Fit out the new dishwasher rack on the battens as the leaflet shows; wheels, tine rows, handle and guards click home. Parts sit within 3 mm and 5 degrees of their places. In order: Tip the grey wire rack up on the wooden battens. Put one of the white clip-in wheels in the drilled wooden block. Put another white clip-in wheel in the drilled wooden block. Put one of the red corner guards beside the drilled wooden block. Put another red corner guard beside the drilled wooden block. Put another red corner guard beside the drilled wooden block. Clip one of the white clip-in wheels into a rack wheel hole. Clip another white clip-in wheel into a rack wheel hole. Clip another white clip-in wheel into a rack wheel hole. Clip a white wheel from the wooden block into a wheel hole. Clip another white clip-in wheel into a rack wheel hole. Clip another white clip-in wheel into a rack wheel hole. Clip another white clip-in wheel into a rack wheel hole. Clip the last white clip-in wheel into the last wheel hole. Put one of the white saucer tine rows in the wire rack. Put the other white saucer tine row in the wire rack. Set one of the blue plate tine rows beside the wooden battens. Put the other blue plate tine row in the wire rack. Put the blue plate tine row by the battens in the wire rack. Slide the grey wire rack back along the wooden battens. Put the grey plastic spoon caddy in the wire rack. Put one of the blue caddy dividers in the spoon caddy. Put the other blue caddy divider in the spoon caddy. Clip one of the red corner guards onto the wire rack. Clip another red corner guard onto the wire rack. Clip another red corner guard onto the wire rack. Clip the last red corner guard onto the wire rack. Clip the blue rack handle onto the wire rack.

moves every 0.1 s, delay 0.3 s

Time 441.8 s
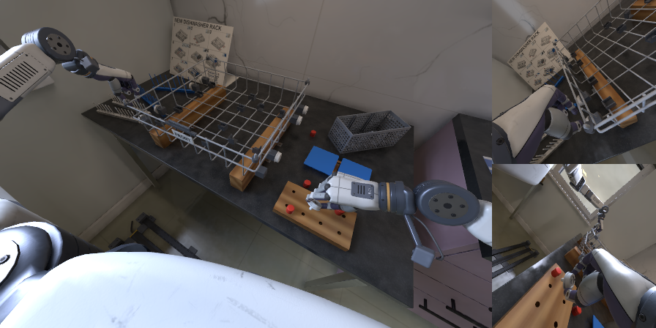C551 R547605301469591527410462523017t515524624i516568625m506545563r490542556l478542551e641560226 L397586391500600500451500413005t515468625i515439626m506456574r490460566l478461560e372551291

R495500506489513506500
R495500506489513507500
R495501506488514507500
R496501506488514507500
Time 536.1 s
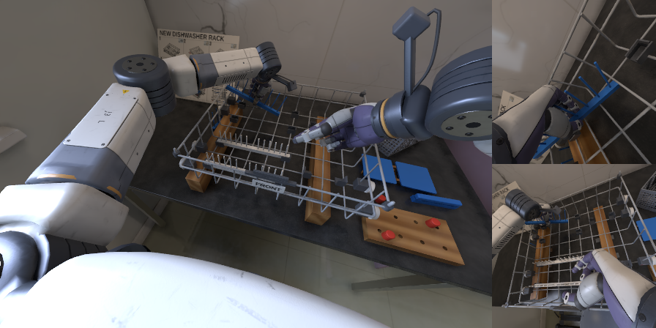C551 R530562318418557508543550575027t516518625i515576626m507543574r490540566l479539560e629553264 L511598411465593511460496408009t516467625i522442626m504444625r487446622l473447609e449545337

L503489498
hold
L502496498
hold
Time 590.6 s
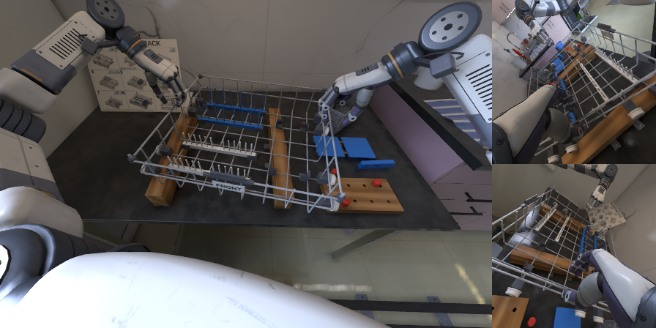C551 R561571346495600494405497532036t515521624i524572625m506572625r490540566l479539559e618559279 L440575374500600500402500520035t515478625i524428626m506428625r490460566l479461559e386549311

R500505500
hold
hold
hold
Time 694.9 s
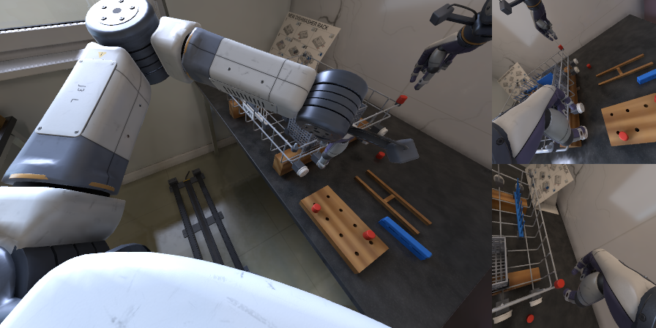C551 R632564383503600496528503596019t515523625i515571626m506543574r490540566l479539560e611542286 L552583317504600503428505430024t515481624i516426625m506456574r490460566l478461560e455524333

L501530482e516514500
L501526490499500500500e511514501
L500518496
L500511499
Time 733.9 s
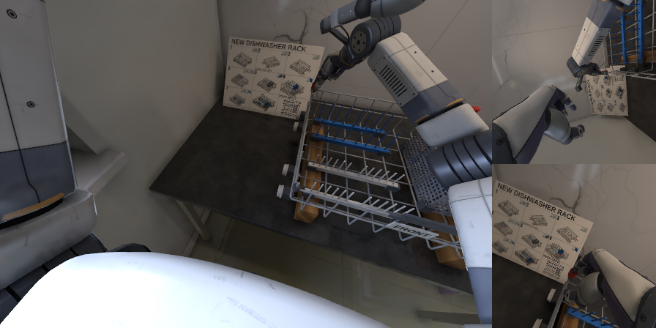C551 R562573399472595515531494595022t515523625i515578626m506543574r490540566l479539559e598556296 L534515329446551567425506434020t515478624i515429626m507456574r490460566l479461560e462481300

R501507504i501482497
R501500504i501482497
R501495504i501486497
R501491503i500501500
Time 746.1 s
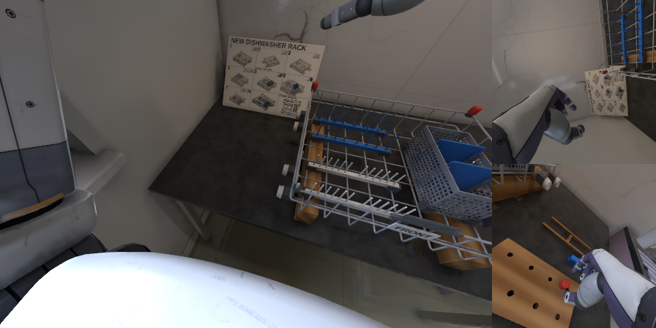C551 R714611262500600500530500595025t515519624i515574626m506544574r490540566l479539560e639551201 L534515329446551567425506434020t515478624i515429626m507456574r490460566l479461560e461481298

hold
hold
R500500500
Rt500506500i500494500
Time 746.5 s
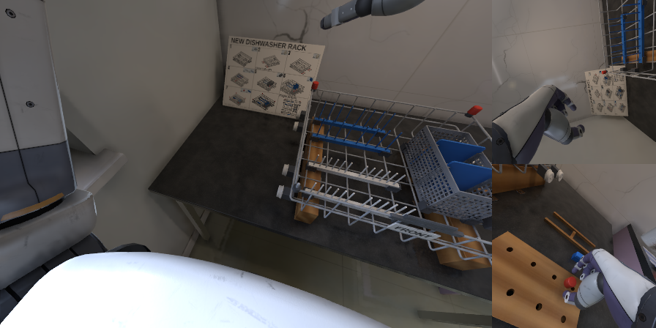C551 R714618263500600500530500595025t515519624i515574626m506544574r490540566l479539560e639553202 L534515329446551567425506434020t515478624i515429626m507456574r490460566l479461560e461481298

hold
Rt500506500i500494500
Rt500505500i500494500
Rt500504500i500494500
Rt500504500i500493500
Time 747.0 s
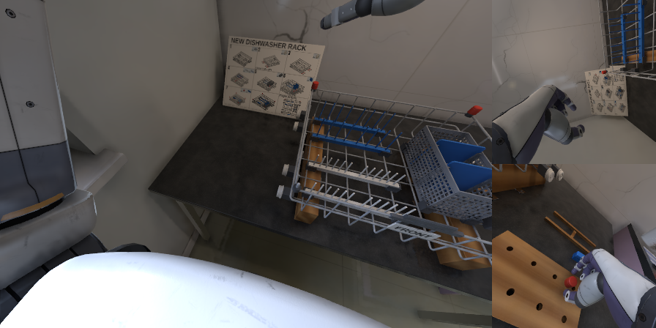C551 R714618263500600500530500595021t515522625i515572626m506544574r490540566l479539560e639553202 L534515329446551567425506434020t515478624i515429626m507456574r490460566l479461560e461481298

Rt500505500i500493500
Rt500501500i500497500
Rt500505499i501494498m500500499l500500499
Rt501509497i502490496m500500497r500500497l500500497
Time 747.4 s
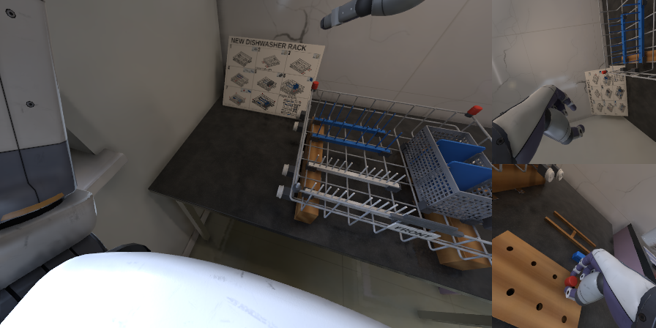C551 R714618263500600500530500595010t515528625i515564626m506544574r490540566l479539560e639553202 L534515329446551567425506434020t515478624i515429626m507456574r490460566l479461560e461481298

Rt501513496i502488496
Rm500500497r500500497
Rt500511497i501490497m500500497r500500497l501501498
Rt501507498i501493498m500500497l501501498
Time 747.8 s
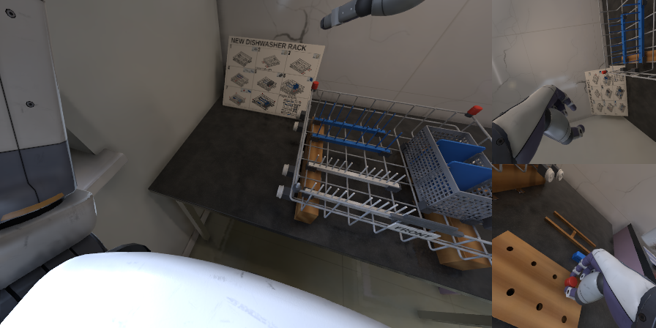C551 R714618263500600500530500595009t515528625i515561626m506544574r490540566l479539559e639553202 L534515329446551567425506434020t515478624i515429626m507456574r490460566l479461560e461481298

Rt501505499i501494499m500500497r500500497l500500498
Rm500500497r500501498l500500498
Rt500506499
R500498500
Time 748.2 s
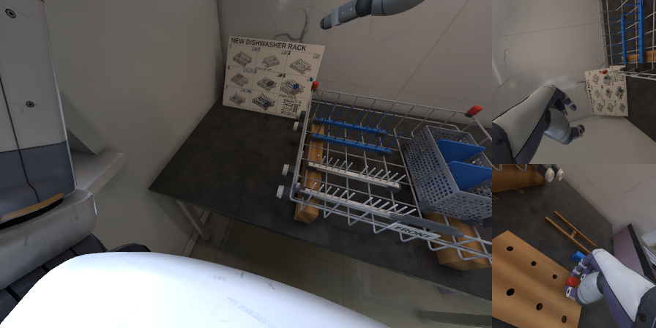C551 R714618263500600500530500595008t515529624i515561626m506544570r490540561l479540555e639553202 L534515329446551567425506434020t515478624i515429626m507456574r490460566l479461560e461481298

R500496500
R500489500
R500480500
R500470500
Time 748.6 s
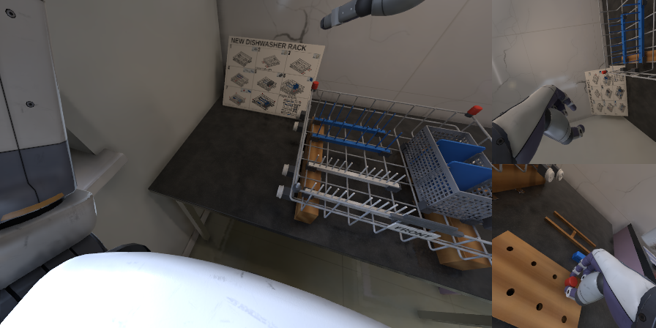C551 R714618263500600500530500595009t515529624i516561626m507544567r490541560l479540554e639553202 L534515329446551567425506434020t515478624i515429626m507456574r490460566l479461560e461481298

R500461499
R500455500
R500453500
R500453500
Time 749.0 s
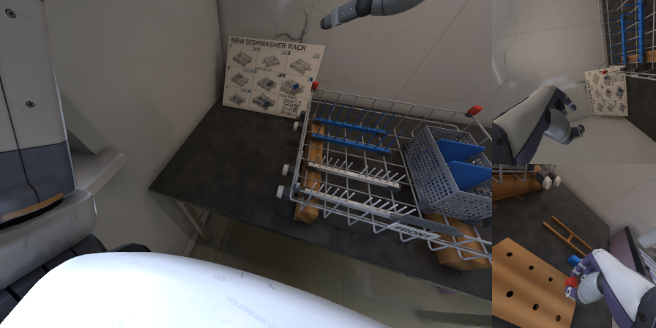C551 R714612263500600500530500595009t515529624i516561626m507544567r490541559l479540554e639551201 L534515329446551567425506434020t515478624i515429626m507456574r490460566l479461560e461481298

R500456500
R500463500t501506499
R500475500t502507499i501494498
R500486500
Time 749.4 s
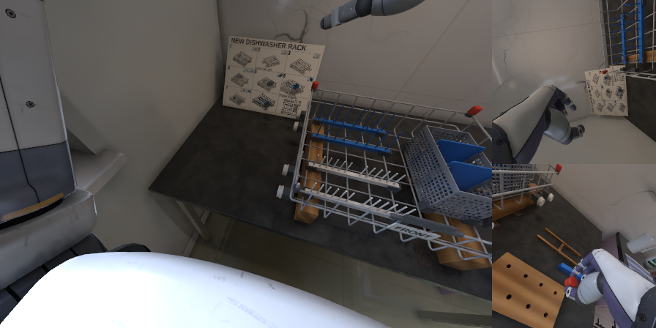C551 R714590263500600500530500595009t515529624i516561626m507544567r490541559l479540554e639549200 L534515329446551567425506434020t515478624i515429626m507456574r490460566l479461560e461481298

R500495500i500494498
Rt500506498
hold
hold
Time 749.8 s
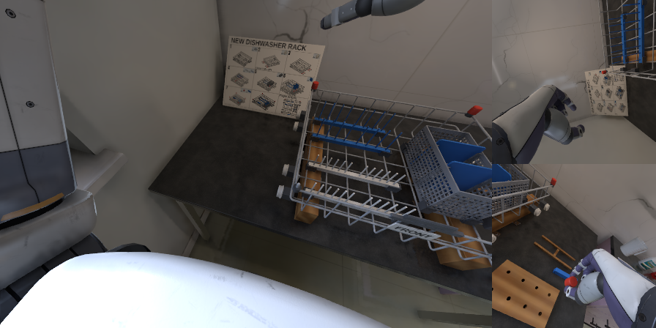C551 R714578263500600500530500595009t516529625i516561626m507544567r490541559l479540554e639550204 L534515329446551567425506434020t515478624i515429626m507456574r490460566l479461560e461481298

R499500502500499500500
R493498508500495500500
R481494518501489500500
R467490530501481500500
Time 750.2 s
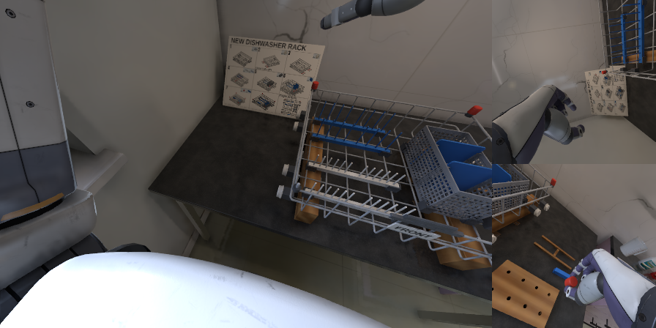C551 R714577263500600500530500595009t516529624i515561626m507544567r490541559l479540554e639550204 L534515329446551567425506434020t515478624i515429626m507456574r490460566l479461560e461481298

R452487537501474501500e501499504
R438484541502467501500e501498505
R425483539502461500500t500507499e501498505 Le500499501
R416482533501456500500t500508499i501492498r500501499e501499507 Le500502500
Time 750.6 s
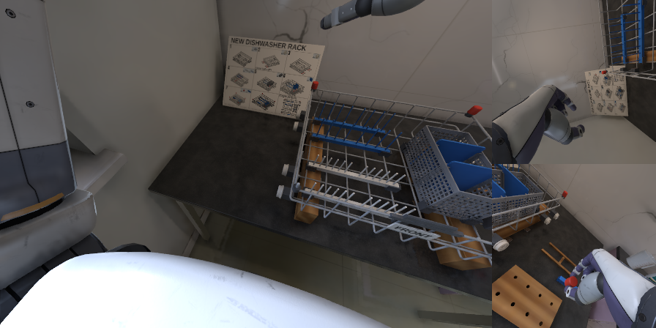C551 R706575270500600501515499599009t516529624i515561626m507544567r490541559l479540554e639550205 L534515329446551567425506434020t515478624i515429626m507456574r490460566l479461560e461481298

R411481523501453500500t501509498i502491497m500500498l500501499e501499510
R410482513501452499500t501510497i502490497r500501498e501499510
R415487501500453499500t501512497i502489497m500500497r499501498l500501498e501498509
R425490491499456500500t501513496i501488496m500501498r499501498e501496507 Le500500500
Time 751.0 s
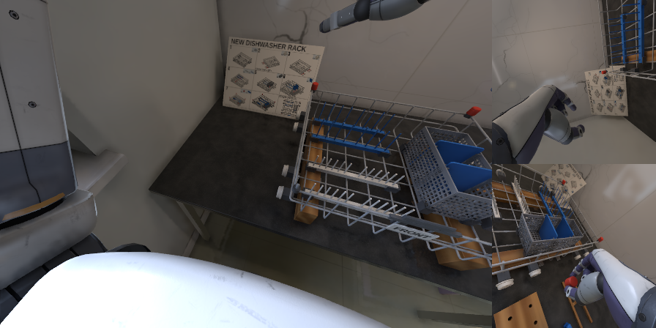C551 R675569286499600502460498592009t515529625i515561626m507544567r490541559l479540554e640550207 L534515329446551566425506434020t515478624i515429626m507456574r490460566l479461560e461481299

R435492485498460500500t501512497e500496506
R449494484498467500500e500498505
R463497485498475500500m500500499r500500499e499497504
R477498488499483501500
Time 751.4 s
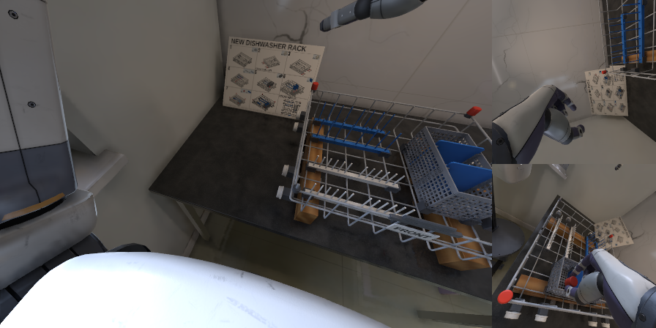C551 R639563287501600502411500545008t515530624i516561626m507545564r490543557l478542552e640549210 L534515329446551566425506434020t515478624i515429626m507456574r490460566l479461560e461481299

R489499494499492501500
R497500498499497501500t501510497i502490497
Rt501507498i501494498
Rt501506499i501495499m500500502r500500501l500500501
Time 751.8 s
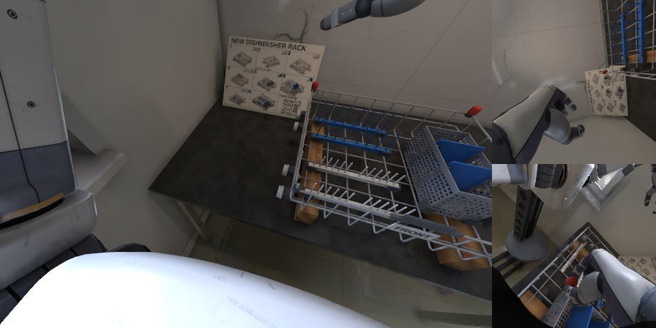C551 R622560281502600500400501508008t515529624i515561626m507545563r490543556l478542551e641547211 L534515329446551566425506434020t515478624i515429626m507456574r490460566l479461560e461481298

Rm500499503r500500502
R497500501m500499503r500499502l501499502 L500497500
R490501502t500505499r500499502 L500490500
R478502504 L500479500
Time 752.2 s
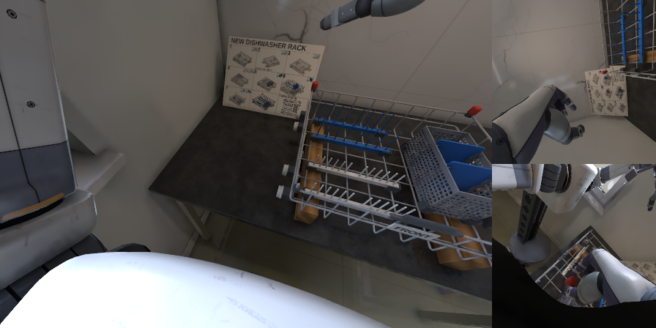C551 R621560281501600500400501505009t515529624i516561626m507545563r490543556l478542551e641547212 L534515329446551567425506434020t515478624i515429626m507456574r490460566l479461560e461481298

R465502507 L500465500
R456502509 L499457500
R450503510 L499454500e499491485
R448503510t501507498i501492497m500500501 L500459500
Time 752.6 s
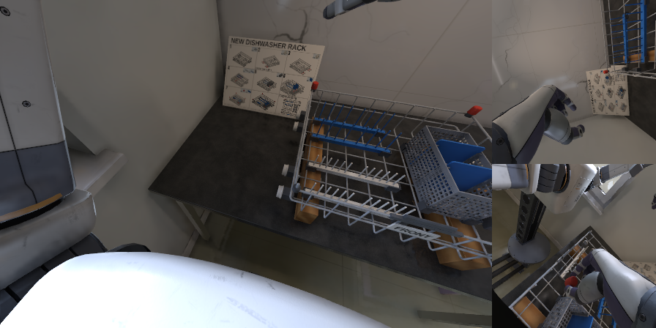C551 R618560281501600500400501505008t515529625i516562626m507544566r490542559l479541553e641547212 L534512329446551566425506434020t515478624i515429626m507456574r490460566l479461560e461480297

R448503510t501508498i501491497r500501499 L501470499
R448504511t501509498i501490497m500501499r500501498l500501499e500495523 L500483500
R448504511t501511497i501490497m500501498 L500494501
R448503511t501512497i502489497m500501497r500501498l500501498
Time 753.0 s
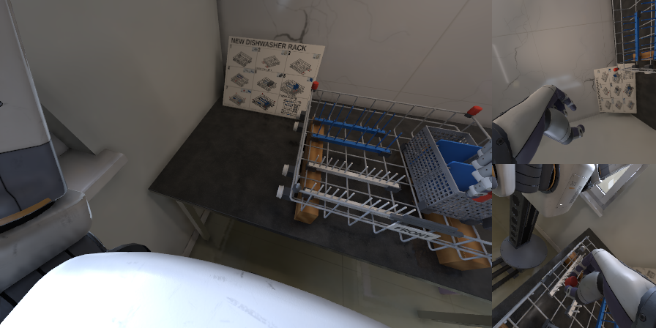C551 R596562286501600499400501505008t515529625i516562626m507544566r490542559l479541553e641547218 L534492329446552566425506434020t515478624i515429626m507456574r490460566l479461560e461477292

R448503511501501500500i502488496 L500500500
R449503511
R448503510r500500499e491490539
R448503510e487487541
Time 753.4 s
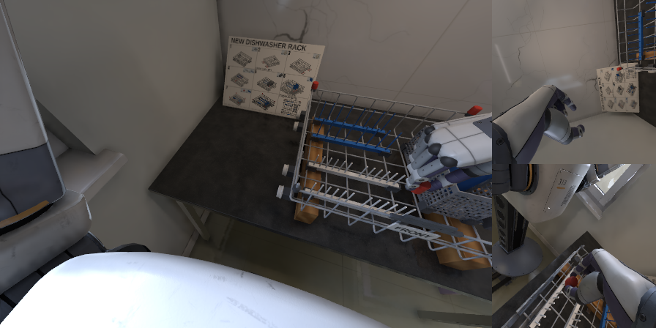C551 R574563290501600499400501505008t515530624i515561626m507545564r490543557l478542552e640545231 L534487329446552566425506434020t515478624i515429626m507456574r490460566l479461560e461476291

R448503511
R451504511
R456506510
R465508507
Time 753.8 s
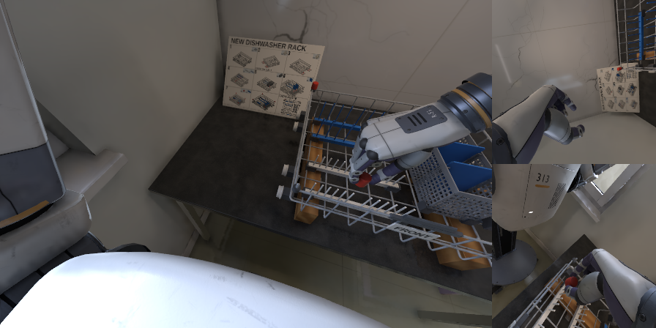C551 R551565294502600500400502506008t515530624i516561625m507545563r490543556l478542551e636541249 L534487328446551567425506434020t515478624i515429626m507456574r490460566l479461560e461476291

R478511504
R489511502t501511497i501490497e495501508
R497509501t501507498i501494498e499500501
R500505501t501506499i501495499m500499501r500500501l501499501
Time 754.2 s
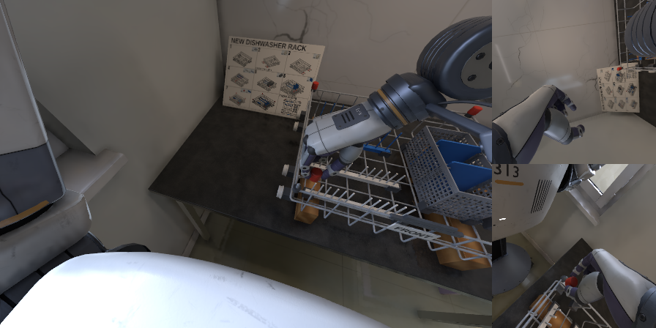C551 R532567298502600500400502506008t515530624i516561625m507545563r490543556l478542551e627538266 L534487329446551567425506434020t515478624i515429626m507456574r490460566l479461560e461476291

Rm500499502r500499502l501499502
R500501500t500506499m500499503
Rr500499502l500500502
hold
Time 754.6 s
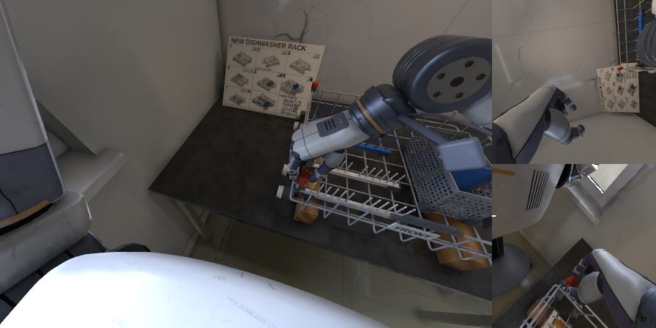C551 R529571299501600500400501506009t516529624i516561626m507545563r490543556l478542551e626538268 L534487329446551567425506434020t515478624i515429626m507456574r490460566l479461560e461476291

hold
hold
R499500500
R499502500501500499500
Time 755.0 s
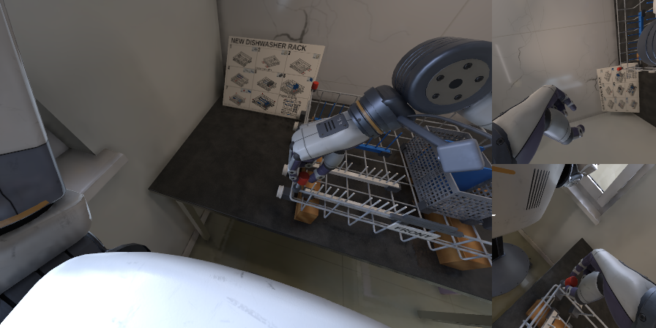C551 R529571299501600500400501506008t515530625i516562626m507544566r490542559l479541553e626538268 L534487329446551567425506434020t515478624i515429626m507456574r490460566l479461560e461476291

R498503500
R498504500501500499500
R498505500501500499500
R499506499501500499500
R500506499
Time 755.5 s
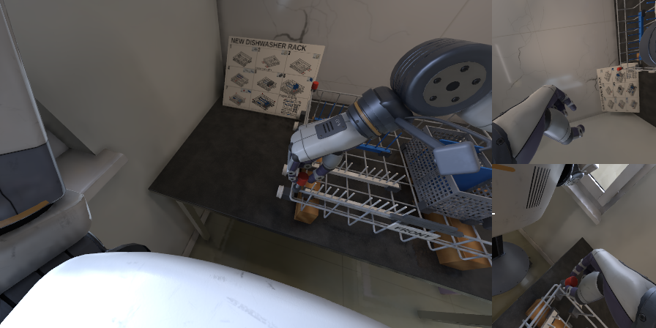C551 R529572299502600501400502506008t515530625i516562626m507544566r490541559l478541554e626538268 L534487329446551567425506434020t515478624i515429626m507456574r490460566l479461560e461476291

R500506500
R500506500
R500507500
R500506501
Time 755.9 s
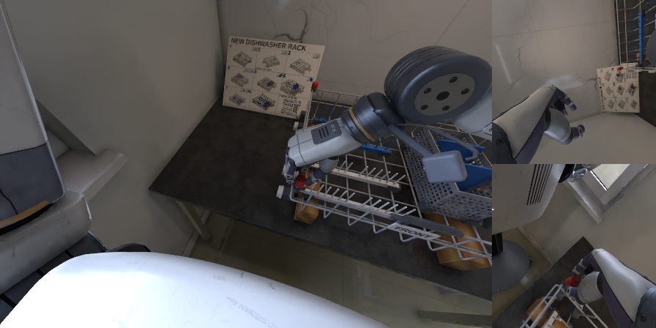C551 R528574298503600502400503506008t515530625i516562626m507544566r490541559l478541554e626539268 L534487329446551567425506434020t515478624i515429626m507456574r490460566l479461560e461476291

R500504500
hold
Rt501507498i501492498
Rt501508498r500501499l500500499
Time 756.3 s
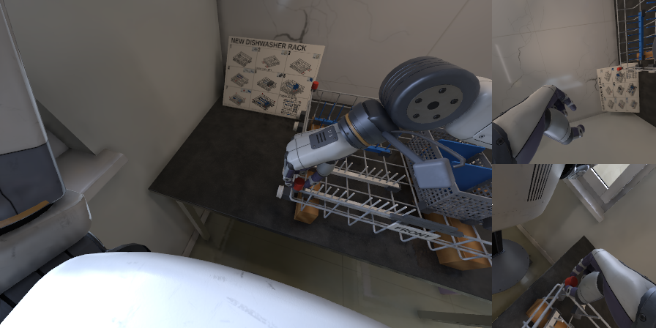C551 R528577299503600502400503506008t515530625i516562626m507544566r490541559l478541554e626540269 L534487329446551567425506434020t515478624i515429626m507456574r490460566l479461560e461476291

Rt501509497i501490497m500501498r500501498
R501501500t501507498i501492498
Rt500502499i500497499m500500499r500499500
R502500500t500498500i500502500m500499501r500499501l500500501
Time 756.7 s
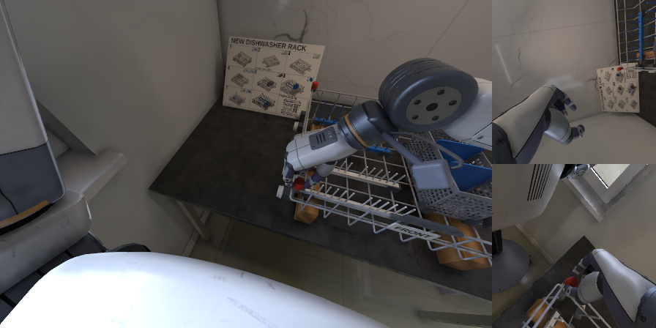C551 R528577299503600502400503506008t515530625i516561626m507544566r490542559l478541554e626540269 L534487329446551567425506434020t515478624i515429626m507456574r490460566l479461560e461476291

Rt500496500i500504500
Rt500493501i500508500m500500502r500500502
Rt500494500i500509499m500500502r500499504l500500502
Rt500497500i500506499r500499504l500500503
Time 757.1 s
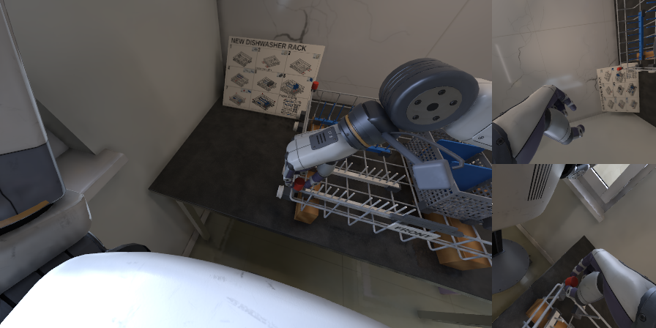C551 R529577299503600502400503506009t515529624i515563626m507544565r490541558l478541553e626540268 L534487329446551567425506434020t515478624i515429626m507456574r490460566l479461560e461476291

Ri500502500m499500506r500499505l501498503
R500499500i500499500m499500506r500500502l501498503
R500495500m500500505r500500502l501499503
R500491500m500500502r500500502
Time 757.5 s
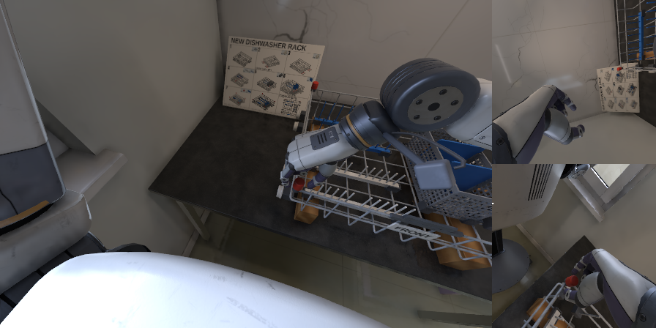C551 R529577298503600502400503506020t515523624i515572625m507544567r490540562l478541555e626540268 L534487329446551567425506434020t515478624i515429626m507456574r490460566l479461560e461476291

R501488500m500500502
R504487501
R509491501
R512497500
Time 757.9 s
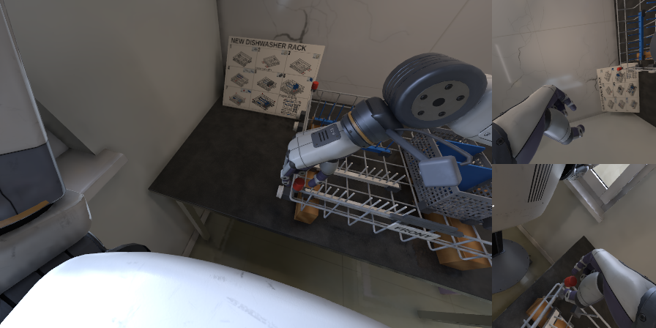C551 R529575298503600502400503506020t515523624i515571625m506544573r490540565l479539559e626539268 L534487329446551567425506434020t515478624i515429626m507456574r490460566l479461560e461476291

R512500500
R509501500
R505503501
R502504500
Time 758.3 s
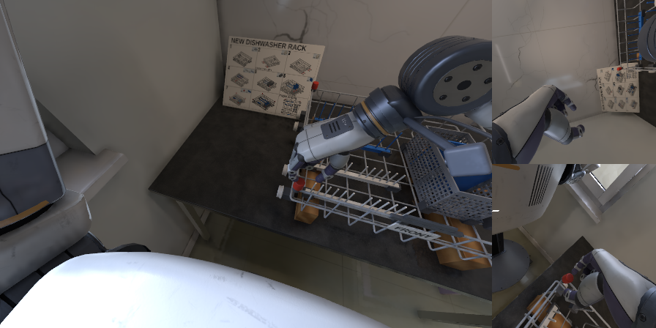C551 R532572299503600502400503506019t515523624i515571625m506543574r490540566l479539559e628539266 L534487329446551567425506434020t515478624i515429626m507456574r490460566l479461560e461476291

R501505500e501499498
R502508500
R504511500i499500501
R506514500
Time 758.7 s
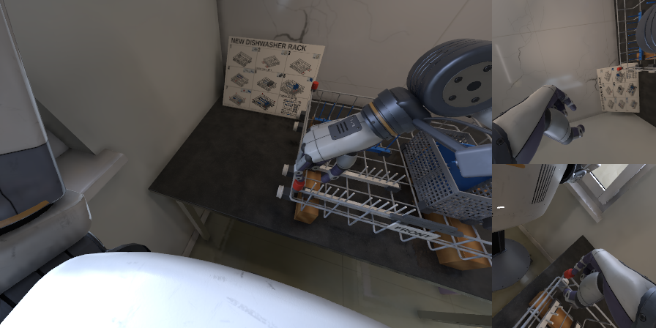C551 R535572299503600502400503506019t515523624i516571625m506543574r490540566l479539559e629540264 L534487329446551567425506434020t515478624i515429626m507456574r490460566l479461560e461476291

R507517500
R508520501
R508522501i501497501
R507523502
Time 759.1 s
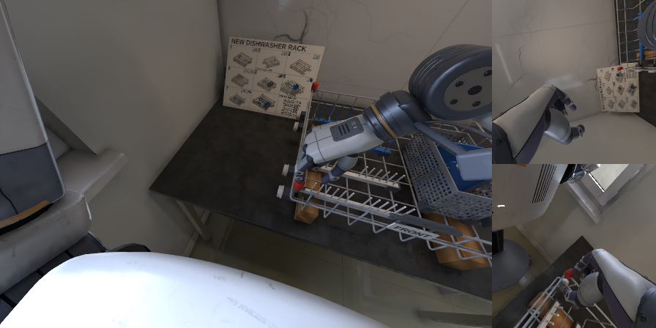C551 R535573299501600503400501506020t515523624i515572625m506543574r490540566l479539559e630541263 L534487329446551567425506434020t515478624i515429626m507456574r490460566l479461560e462477292

R507524502i501494501
Ri501493500
Ri501492500
Ri502491500
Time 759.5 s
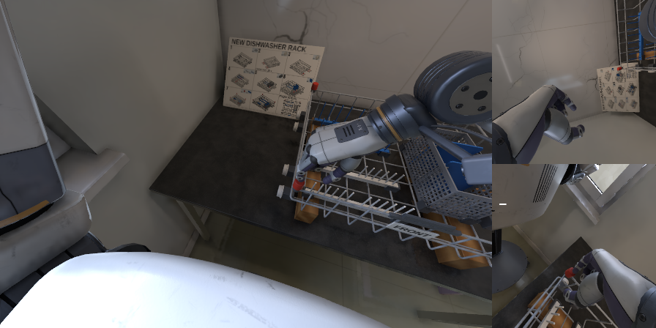C551 R536573299498600504400498506021t515523624i514575625m506544575r490540566l479539559e632542261 L534487328446551567425506434020t515478624i515429626m507456574r490460566l479461560e462477292

R505522502i502490500
R504519502i502489500
R503514502i502488500
R500507502i502488500
